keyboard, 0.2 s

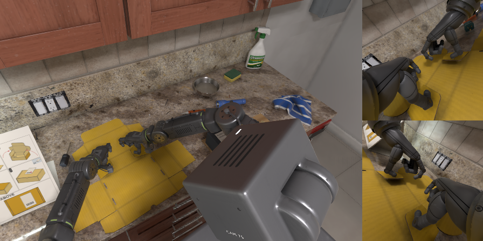R -194 840 607, -32 94 -9, -89 -27 37, 30, tips 13 10 91, 13 68 92, 5 37 63, -8 34 55, -18 33 50. L -261 837 560, 19 94 28, 7 27 -96, 31, tips 13 -9 91, 13 -68 91, 5 -37 63, -8 -34 56, -18 -33 50. Base. Camera 868, 3 73 69, 100 -4 0

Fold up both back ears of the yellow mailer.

R> a1 f5 e1 x1 L> f6 w1 q1 x1
